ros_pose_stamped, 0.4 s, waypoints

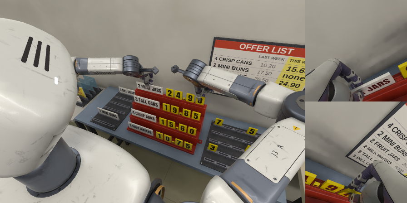R 627 -126 1061, 0 -4 -100, 97 -23 1, 6, tips 13 33 126, 24 53 126, 6 57 125, -10 42 59, -21 40 54. L 628 151 1054, 9 -3 -100, -99 -11 -8, 6, tips 15 -34 125, 24 -54 126, 7 -56 126, -10 -43 56, -22 -42 51. Base. Camera 25 -206 1571, 64 37 -67, 44 -90 -8
right_pose: {position: {x: 0.6275, y: -0.1257, z: 1.0614}, orientation: {x: 0.783, y: 0.622, z: -0.010, w: 0.017}}
right_gripper: {position: 0.0064}
right_thumb: {thumb_x: 0.0134, thumb_y: 0.0333, thumb_z: 0.1258}
right_index: {index_x: 0.0241, index_y: 0.0527, index_z: 0.1265}
right_middle: {middle_x: 0.0062, middle_y: 0.0568, middle_z: 0.1253}
right_ring: {ring_x: -0.0096, ring_y: 0.0417, ring_z: 0.0591}
right_little: {little_x: -0.0214, little_y: 0.0404, little_z: 0.0539}
left_pose: {position: {x: 0.6284, y: 0.1514, z: 1.0536}, orientation: {x: -0.744, y: 0.666, z: -0.041, w: 0.019}}
left_gripper: {position: 0.0058}
left_thumb: {thumb_x: 0.0149, thumb_y: -0.0339, thumb_z: 0.1246}
left_index: {index_x: 0.0239, index_y: -0.0537, index_z: 0.1260}
left_middle: {middle_x: 0.0067, middle_y: -0.0558, middle_z: 0.1257}
left_ring: {ring_x: -0.0100, ring_y: -0.0431, ring_z: 0.0557}
left_little: {little_x: -0.0218, little_y: -0.0417, little_z: 0.0511}
base: {forward: 0.0000, left: 0.0000, turn_left: 0.000}

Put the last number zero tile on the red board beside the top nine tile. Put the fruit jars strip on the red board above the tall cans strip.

right_pose: {position: {x: 0.5924, y: -0.1384, z: 1.0994}, orientation: {x: 0.762, y: 0.647, z: -0.009, w: 0.010}}
right_gripper: {position: 0.0412}
right_thumb: {thumb_x: 0.0147, thumb_y: 0.0183, thumb_z: 0.1247}
right_index: {index_x: 0.0240, index_y: 0.0752, index_z: 0.1255}
right_middle: {middle_x: 0.0062, middle_y: 0.0749, middle_z: 0.1253}
right_ring: {ring_x: -0.0096, ring_y: 0.0407, ring_z: 0.0644}
right_little: {little_x: -0.0215, little_y: 0.0404, little_z: 0.0569}
left_pose: {position: {x: 0.5977, y: 0.1630, z: 1.0936}, orientation: {x: -0.736, y: 0.676, z: -0.034, w: 0.015}}
left_gripper: {position: 0.0403}
left_thumb: {thumb_x: 0.0150, thumb_y: -0.0190, thumb_z: 0.1246}
left_index: {index_x: 0.0241, index_y: -0.0746, index_z: 0.1252}
left_middle: {middle_x: 0.0066, middle_y: -0.0747, middle_z: 0.1257}
left_ring: {ring_x: -0.0099, ring_y: -0.0408, ring_z: 0.0603}
left_little: {little_x: -0.0210, little_y: -0.0399, little_z: 0.0582}
